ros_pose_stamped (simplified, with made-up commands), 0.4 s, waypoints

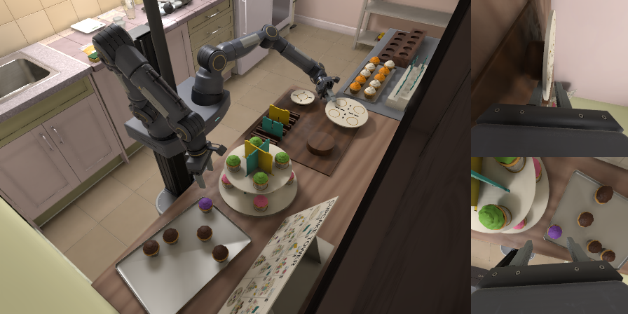R 424 -297 186, 10 3 -99, 34 -94 0, 69. L 572 477 68, 73 -65 -21, 16 -14 98, 24. Base. Camera 920 -752 988, -42 53 -73, 81 58 -4
right_pose: {position: {x: 0.4242, y: -0.2967, z: 0.1859}, orientation: {x: -0.984, y: -0.172, z: -0.050, w: 0.007}}
right_gripper: {position: 0.0694}
left_pose: {position: {x: 0.5716, y: 0.4774, z: 0.0676}, orientation: {x: 0.708, y: 0.320, z: 0.258, w: 0.574}}
left_gripper: {position: 0.0239}
base: {forward: 0.0000, left: 0.0000, turn_left: 0.000}

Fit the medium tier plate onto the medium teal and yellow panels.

right_pose: {position: {x: 0.4119, y: -0.3933, z: 0.1526}, orientation: {x: -0.972, y: -0.235, z: -0.025, w: 0.005}}
left_pose: {position: {x: 0.5711, y: 0.4770, z: 0.0677}, orientation: {x: 0.708, y: 0.320, z: 0.257, w: 0.574}}
left_gripper: {position: 0.0003}
base: {forward: -0.0001, left: 0.0000, turn_left: 0.000}
